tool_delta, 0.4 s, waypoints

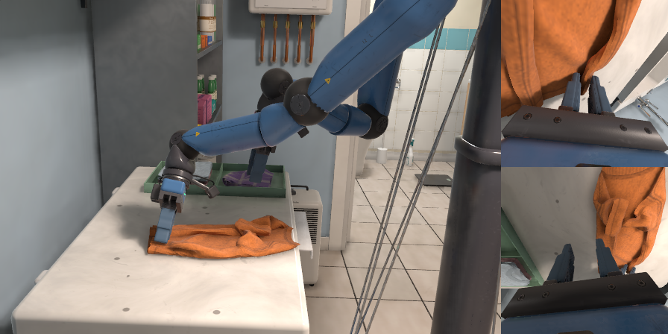R 18 370 1179, -21 98 1, 13 4 -99, 38. L -182 473 1023, -17 80 -58, 9 -57 -81, 18. Base. Camera 502, 1 29 96, 100 -2 0

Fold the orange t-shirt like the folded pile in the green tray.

R500501500 L500495485506498499505 B500500500
